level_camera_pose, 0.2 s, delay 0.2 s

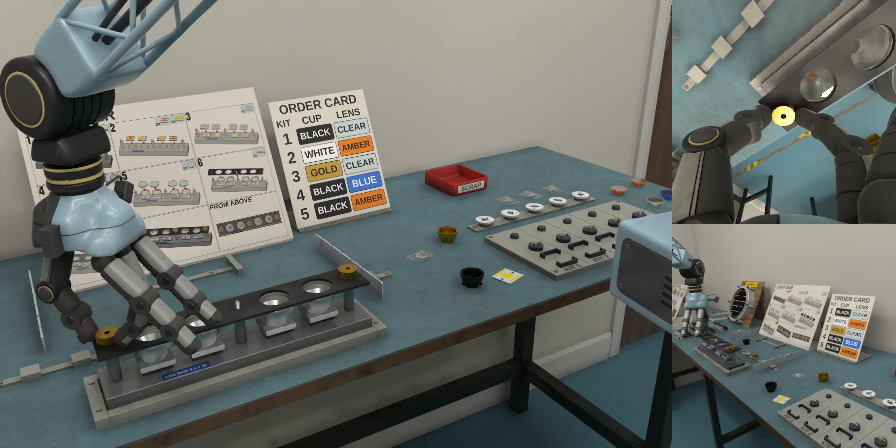R -288 402 666, 0 100 -1, 97 0 -24, 24, tips 0 -26 176, 30 123 159, 0 22 178, -30 124 158. Base. Camera 1308, -2 39 92, 100 4 0
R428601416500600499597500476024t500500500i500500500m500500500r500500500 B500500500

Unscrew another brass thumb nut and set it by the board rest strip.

R428601417500600499596500528006t500509498i500493506m500488496r500489509
